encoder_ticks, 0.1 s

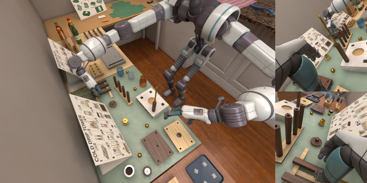R joints 110 13 -75 28 113 -84 -68, 933 -94 69, -20 3 -98, 12 99 0, 35, tips 22 30 153, 30 85 155, 6 86 154. L joints 46 81 -12 103 119 -49 -46, 680 453 180, 23 -25 -94, -63 70 -34, 119, tips 22 14 152, 30 -130 154, 6 -130 154. Torso joints 389. Base. Camera 1012 571 861, -31 -48 -82, -81 59 -4
3304,2197,1199,2361,3330,1088,1269,35,22,30,153,30,85,155,6,86,154,2571,2964,1907,3219,3400,1488,1522,119,22,14,152,30,-130,154,6,-130,154,389,0,0,2048

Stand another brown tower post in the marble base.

3287,2181,1206,2328,3320,1095,1242,35,22,30,153,30,85,155,6,86,154,2570,2965,1908,3219,3400,1489,1522,119,22,14,152,30,-130,154,6,-130,154,388,0,0,2048
